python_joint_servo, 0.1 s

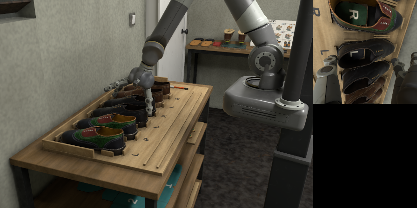R joints -8 27 5 124 -22 9 18, 589 114 122, 36 7 -93, 91 18 37, 152, tips 0 -93 176, 30 124 157, 0 90 178, -30 125 157. Torso joints 852. Base. Camera -135 1151 641, 46 -80 -39, -86 -50 2
arm.servo_j([-0.134, 0.479, 0.093, 2.157, -0.392, 0.156, 0.310])
arm.gripper.move(0.152)
arm.move_thumb(0.000, -0.093, 0.176)
arm.move_index(0.030, 0.124, 0.157)
arm.move_middle(0.000, 0.090, 0.178)
arm.move_ring(-0.030, 0.125, 0.157)
torso.move(0.852)
base.move(0.000, 0.000, 0.000)

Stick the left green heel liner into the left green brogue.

arm.servo_j([-0.131, 0.481, 0.095, 2.152, -0.393, 0.158, 0.308])
arm.move_ring(-0.030, 0.124, 0.157)
